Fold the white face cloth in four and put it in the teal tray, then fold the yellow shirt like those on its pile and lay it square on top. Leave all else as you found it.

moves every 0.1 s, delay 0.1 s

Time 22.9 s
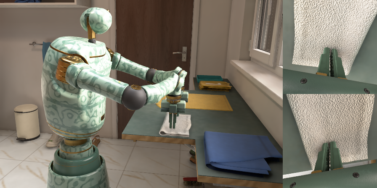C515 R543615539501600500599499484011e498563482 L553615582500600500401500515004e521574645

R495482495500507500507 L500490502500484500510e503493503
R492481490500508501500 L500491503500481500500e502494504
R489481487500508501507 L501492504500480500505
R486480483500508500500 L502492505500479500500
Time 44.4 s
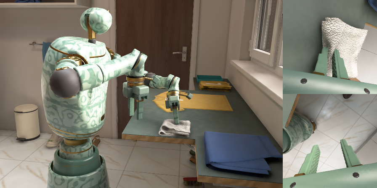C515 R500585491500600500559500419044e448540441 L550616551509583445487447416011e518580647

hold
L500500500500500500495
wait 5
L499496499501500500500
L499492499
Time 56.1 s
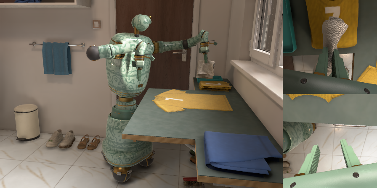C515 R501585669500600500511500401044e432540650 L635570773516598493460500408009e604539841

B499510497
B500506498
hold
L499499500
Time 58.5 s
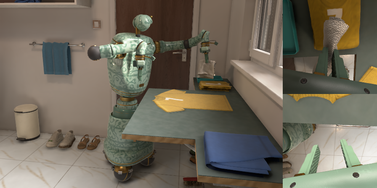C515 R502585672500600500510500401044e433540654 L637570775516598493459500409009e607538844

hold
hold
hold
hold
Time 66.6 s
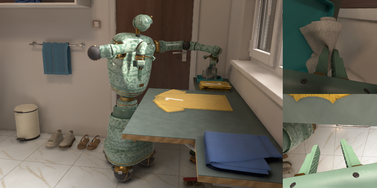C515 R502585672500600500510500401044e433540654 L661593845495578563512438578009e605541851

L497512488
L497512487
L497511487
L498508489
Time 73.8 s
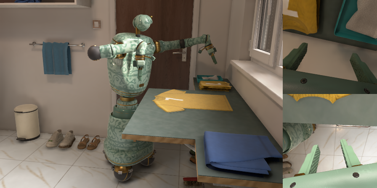C515 R502585672500600500510500401044e433540654 L661574802543590493515500599091e598539864

hold
R504500503 L498502496500500500497
R509500507500501499500 L496504490
R515501511499502499500 L494507484499500500496
R519501514 L493508479499500499490
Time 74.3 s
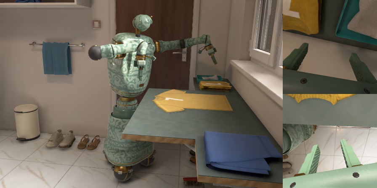C515 R504585673501600500510500400044e435540654 L661575800543590493515500599088e599539863

R524502518499502499500 L491510473499500499500
R529503522499503498497 L490512467498500499493e509498483
R532504525498503497500 L489514464498501499500e510497479
R533505527498503497500 L489514462498501498494
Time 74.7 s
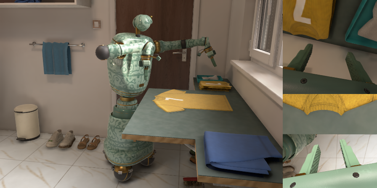C515 R514586680502600498506498400041e448539651 L657579789544589491515502599071e602539858

R532506528499503498500 L488514461
R532507528499503498500 L489515461498500499493
R532507528499503497500 L490515460498500499500
R531508529498503497500 L490515461497501498493
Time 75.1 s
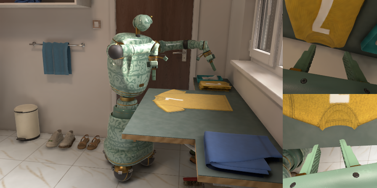C515 R528589692504600496502496400041e467538652 L653586772546588489516504599058e606539847

R529508529498503497500 L490514462
R528508529499503497500 L491514461498500499497
R527509529499503497500 L492514461498500499500
R527510530499503497497e539506519 L492515461498500498500
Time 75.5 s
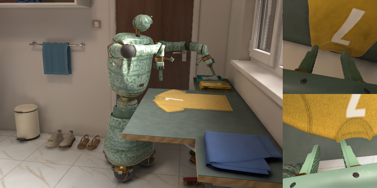C515 R541593704508599493497493400041e485537657 L649592756548587487517506598048e609541834

R526510531499503497500e537507521 L495514462
R526511531499503498500e535507522 L497514460498500499495
R525512531499502498500 L498514460498500499500
R524514532499502497500 L499514459498499498500
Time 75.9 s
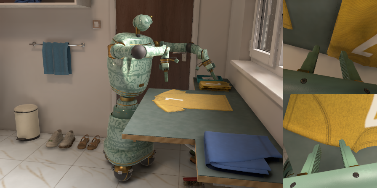C515 R552597717510599491492491401038e501539666 L647599739549586485516508598043e610545818

R523515532499503497500 L502514460
R522516531499503497500 L503513460498500499495
R521516530499502497500 L504513461498500499500
R519516528499502497497e521515526 L504512464498500498500
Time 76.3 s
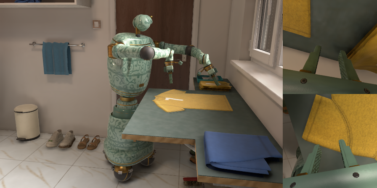C515 R562604730513598488488490401038e515542677 L648605722550585484516509598038e607549801

R516514525500502498497 L504510469e485506466
R513511521500502498500 L504508475499500499500
R510508516 L504504481
R506506512 L502503487499500499500
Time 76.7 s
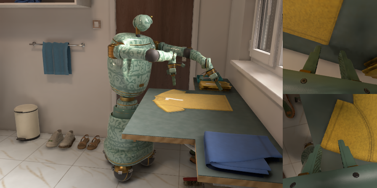C515 R569610741515598487485489402035e522547688 L650610708551584483515511598038e600552786

R503504506 L502501493
hold
hold
hold
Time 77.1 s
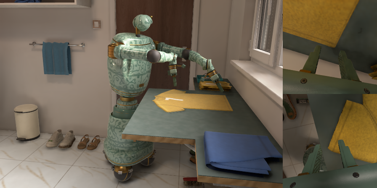C515 R571612744515598487485489402035e524548691 L650611704552584482515511598038e597554781

hold
R498502499 L500502500
R496506499 L500505500
R494510498 L499509499
R494511498 L499511500
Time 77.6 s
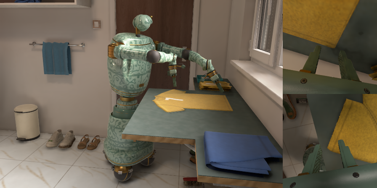C515 R570613743515598487485489402035e524549690 L651612704552583482515511598038e597554781

R496511499 L499511500
R498511500 L499509500
R499509500 L499507500
R499506500 L500506500
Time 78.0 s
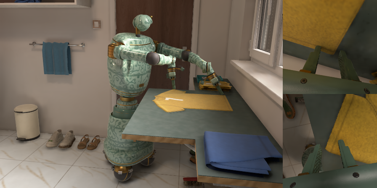C515 R569618743515598487485489402035e523552689 L650617704552583482515511598038e596557780

hold
L500502500500500500497
hold
hold
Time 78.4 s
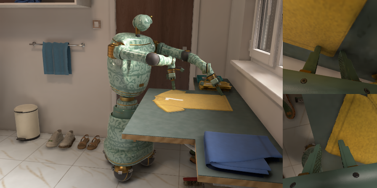C515 R569619743516598487485489402035e523553689 L650618704552583482515511598035e595558780

hold
hold
R499502499497500500496 L500501499497500501496
R499501497495500501491 L499501498495500501491
R499501496495500501500 L499501497495500501500
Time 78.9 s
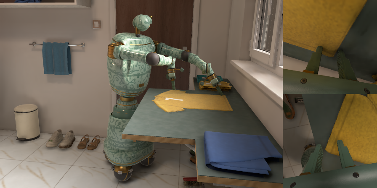C515 R569619743516598485485487402026e523553690 L650618704552583481515513598026e596558780

R499501495496500501493 L499502496496500501494
R499502494495500501500 L499502495496500501500
R500501495495500501495 L500501495495500501494
R500502494494500501500 L499502495494500501500
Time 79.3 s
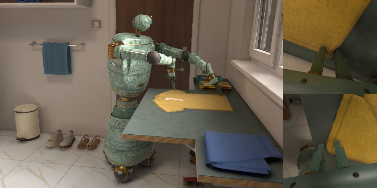C515 R568619742515597479485482403015e524551692 L650618703551582477515518597015e597558782

R500501495494500501500 L500501496494500501500
L500502496
hold
R500502496 L500502497
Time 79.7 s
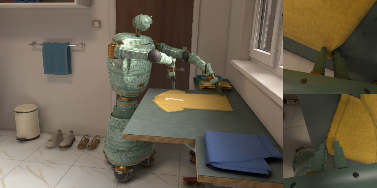C515 R568618741514596474485476404016e526549694 L650618703551581472514524596016e598558784

hold
hold
R500501496495500501495 L500502496495501501495
R499501495491500501492 L499501495491501502492
R499501495492500501500 L500500496492500501500
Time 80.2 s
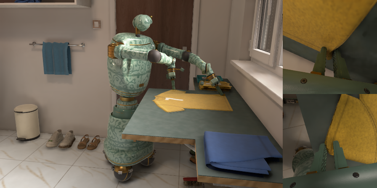C515 R568618741513595473485475404014e526549695 L650618702550581470515526595011e598559785

R500499496494500501495 L500500496495500501495
L500500497497500500500
hold
R499500500
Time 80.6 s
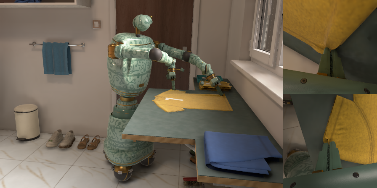C515 R568618739512593464485466407002e528546698 L650618700549579464514534593002e600559787

hold
hold
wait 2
R499495500 L499497499
R499489499 L499494498
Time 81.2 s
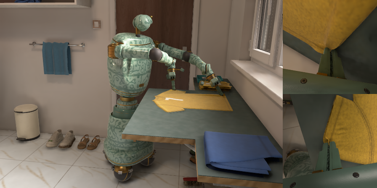C515 R568618739512593464485466407002e528546698 L650618700549579463514534593002e600560788

R499482497e498490495 L498489497
R498477496 L497486496
R497472494 L496483497
R497468494 L495481497
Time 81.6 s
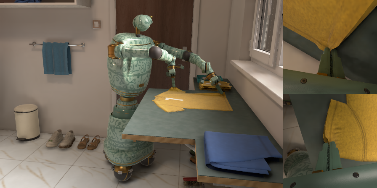C515 R568612738512593465485466407002e527542696 L649614699549579463514534593002e600558787

R497467493 L496480499
R496469492 L496481501500499500500e503487502
R495469491500499500500 L496482502
R494468490e490480490 L495482503500499500500
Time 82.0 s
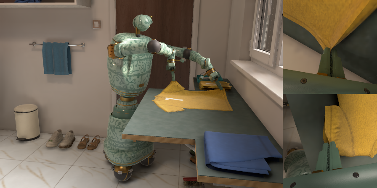C515 R566599735513593464485466407002e524532693 L648606699550579463514535593002e601553788

R493468490500499500500e489480490 L494482503500499500500
R492469489499499501500e488480490 L494482503
R491470488499499501500 L494482503500499500500
R490470488500499500500 L493483504500498501500
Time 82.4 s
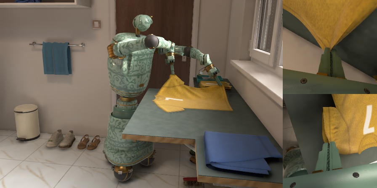C515 R564585730513593465487466407002e520523689 L645599700550579464513535593002e602549790

R489470488500499500500 L493483505
R488471487 L493484505501499500500
R489474487499499501500 L493486505500499500500
R490477489 L493488505500499500500
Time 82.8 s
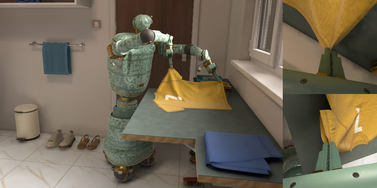C515 R559573725514593465488466407002e513514684 L643592701550579465511534593002e603545792

R492483492500499500500 L495491505500499500500
R494488494 L496493504
R497494496 L498496502
R499497499
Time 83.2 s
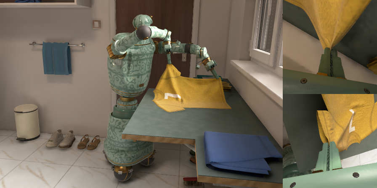C515 R556565721514593465490466406002e507509681 L640588703551579466510534593002e604543794

hold
hold
hold
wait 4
R499495501e496489504 L499494500e498499500
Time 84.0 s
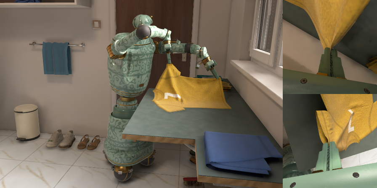C515 R556565721514593465490466406002e507508681 L640588703551579466510534593002e604543794

R499488501e491472510 L499486501e496497500
R498480502e487460514 L498478501e493492500
R498475502e485458515 L498474501499499499500e491488499
R499470501e485458515 L499469500e490485498
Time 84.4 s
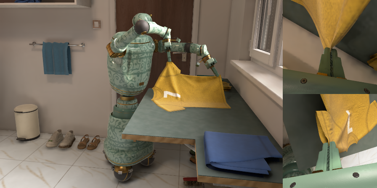C515 R556560721514593465490466407002e503499685 L640583703551579466510534593002e603541794

R499473500e489465512 L500473500e491485498
R499477500e491471510 L500477500e491484498
R500480500e493475508 L499481500e492486498
R500481500e494477508 L500481500e492486499
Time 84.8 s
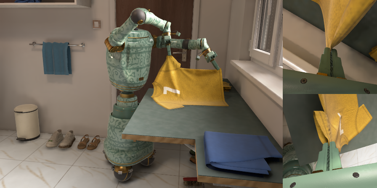C515 R555549721514593465490466406002e498483690 L640571703552578466509535593002e599535793

R499481501e495477507 L500481501e492486498
R499481501e495477507 L499481500e491485498
R500480500e495477507 L499480500e491484497
R500480500e495477507 L500480500e491485497
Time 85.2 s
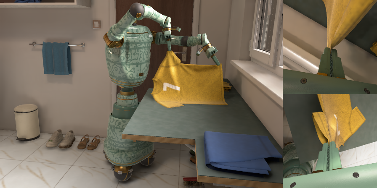C515 R555541721514593465490466406002e496473693 L640564703552578466509535593002e595528792

R500481500e496477507 L500481500e491486496
R500483500e497478507 L500484500e490488496
R500489500e498481506 L500490500500500500500e490492496
Re499490504 Le494499497
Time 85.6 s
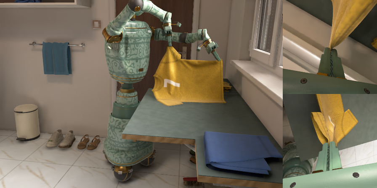C515 R556533721514593465490466406002e494464696 L640556703551579466509535593002e591522791

hold
hold
R500498500
hold
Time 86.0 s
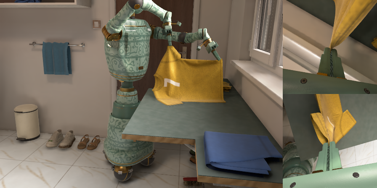C515 R556533721514593465490466406002e494461697 L641556703551579466509534593002e590522790

hold
hold
hold
hold
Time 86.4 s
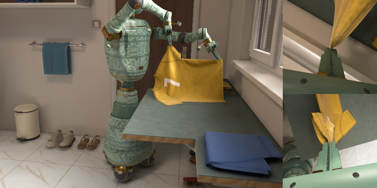C515 R556533721514593465490466406002e494461697 L640556703551579466509535593002e590522790

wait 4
R499498500
R498496499 L499496501
R497492498500499500500 L498493501500499500500
R495489497500498500500 L497489501
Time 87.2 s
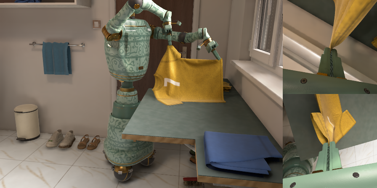C515 R555532720514593465490466406002e493461697 L640555703551579466509535593002e590522790

R494486496500498500500 L496487502500498500500
R493483496500498500500 L495484503500498500500
R492481495500498501500 L495482504500497500500
R491478493499497501500 L494479505500497500500
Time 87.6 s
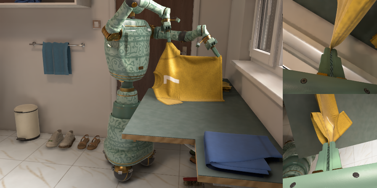C515 R553526718515593466493466406002e489459695 L639549704552579467507535594002e590520790

R490476492500496500500 L493477505501496500500
R489473491500496500500 L491475506501496500500
R488473491500496500500 L490474507500496500500
R488472491499496500500 L489474509500496500500
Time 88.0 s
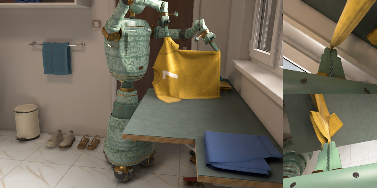C515 R549515715517593467498466406002e482456693 L636539706554579470502534594002e591516790

R489473491499496500500 L489474510500495500500
R489474490500496500500 L489474510500495500500
R489475490500496500500 L488476509500496500500
R490475490500496500500 L488477510500496500500
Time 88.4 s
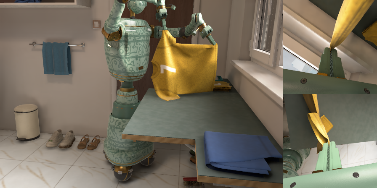C515 R544504711520593467504466406002e474453690 L631529710556579474496535594002e592512792

R490476491500495501500 L487478511500495501500
R490476491499493501500 L487477512500493500500
R490477491499492500500 L487477513500491500500
R490476490499491499500 L486475516500490500500
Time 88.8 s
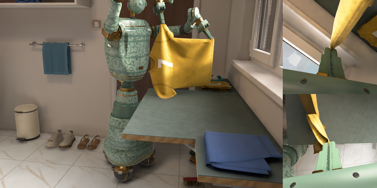C515 R540494707522592469512466407002e467452688 L626519715558578478488535593002e592507793

R490475490499490500500 L485475518500490500500
R491475490499490500500 L484476519500490500500
R491475490499490500500 L484476521500489500500
R491477490499491500500 L483477521500490500500
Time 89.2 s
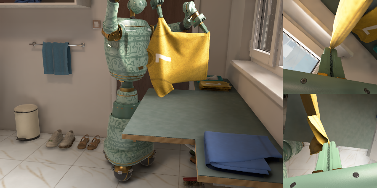C515 R536484702527592471525465410002e461452686 L619509722561578486475536590002e592498794

R491479491499491500500 L483478522500490501500e495459516
R492481491499490500500 L482481524500490501500
R492483492499490499500 L482484524499490501500
R494488492499491499500 L481488523499490500500
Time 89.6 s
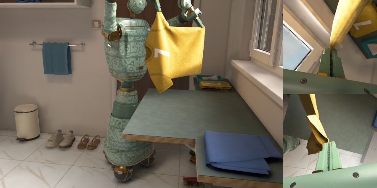C515 R533476698531592474538464415002e456453684 L612500731563578494463537585002e590483801

R495491492499491500500 L481490522500489500500e487465516
R496494492499490500500 L480494523499489501500
R497497494499489500500 L479497523498489502500
R499499494498488500500 L478499522498489502500
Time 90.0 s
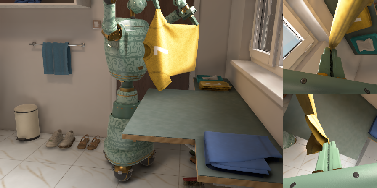C515 R531472695535591478549462421002e454455681 L604497740563578501451539578002e586470808

R500500494498488500500 L479499521498489501500
R500500494498489499500 L479500521497489501500
R500499495498490499500 L479500520497489501500
R501499497498491500500 L481499518498491501500
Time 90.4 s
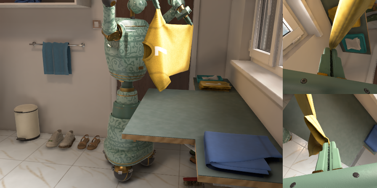C515 R531472692539590481561460432002e453459677 L595497749561579508439541568002e581461814

R501500497498492500500 L483499515499492501500
R501500498499493499500 L486500513499493501500
R501500498499494499500 L487500511498494501500
R501499499499495500500 L490500509499496501500
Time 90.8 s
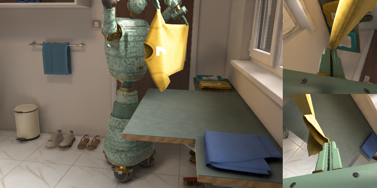C515 R531472691541590484568458440002e454462675 L588497755559580512432542560002e576455817

R501499499499497500500 L493499507499497501500
L496500504
R500500500500499500500
hold
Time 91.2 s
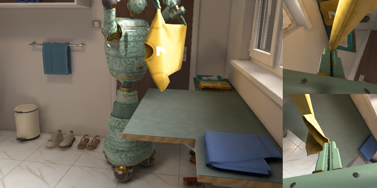C515 R532472690542590485570457443002e454463674 L586497757558580513429542557002e574453819

hold
hold
hold
hold
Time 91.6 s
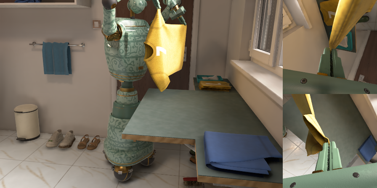C515 R532472690542590485571458443002e454463674 L586497757558580513429542557002e574453819

hold
hold
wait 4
B500498501
B499494503
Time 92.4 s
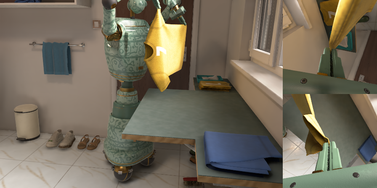C515 R532472690542590485571458443002e454463674 L586497757558580513429542557002e574453819

B498490505
B498486507
B498481509
B497477511
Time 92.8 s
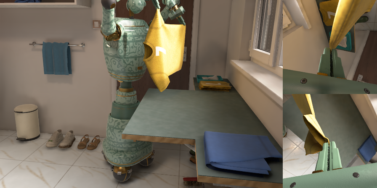C515 R530472688542590485571458444002e453463671 L583497756558580514428542556002e571453818

B496473513
B496469514
B496466516
B496463518
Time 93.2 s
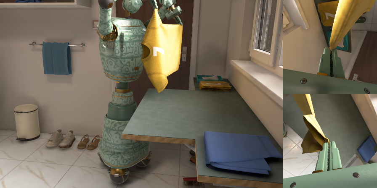C515 R526472683542590487573458447002e449463663 L577497753557580516426542553002e562453814

B495459520
B494456521
B494453522
B494451523
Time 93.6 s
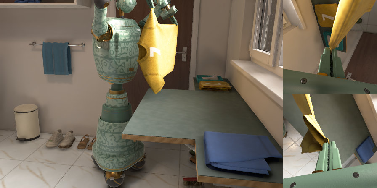C515 R520473674543590489576458451002e444463650 L567497747556580519423542549002e549453807

B494450524
B494447526
B494446526
B494445526
